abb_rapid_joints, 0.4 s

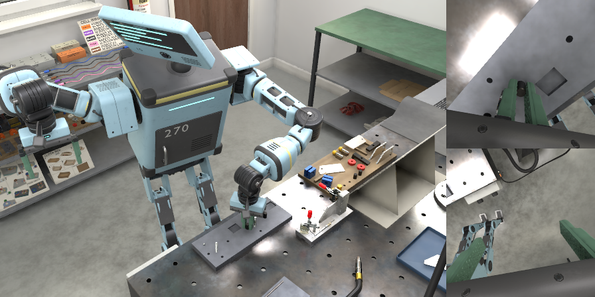R joints 26 122 13 98 126 -103 14, 337 -482 425, 0 0 -100, 0 -100 0, 110. L joints 98 19 -97 96 79 -81 30, 451 42 37, 0 0 -100, -75 -66 0, 12. Torso joints 469. Base. Camera 1329 -505 1125, -71 37 -59, 48 88 -2
T_ROB_R: MoveAbsJ [25.8,122.4,12.6,98.2,125.9,-103.5,14.0], vmax, fine, tool0;
T_ROB_R: g_MoveTo 110.0;
T_ROB_L: MoveAbsJ [98.1,19.0,-96.7,95.7,79.2,-81.0,29.5], vmax, fine, tool0;
T_ROB_L: g_MoveTo 12.4;
Set_torso [469.2];
Set_base [0.0,0.0,0.0];

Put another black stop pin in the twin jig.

T_ROB_L: g_MoveTo 27.0;
Set_base [-0.1,0.0,0.0];
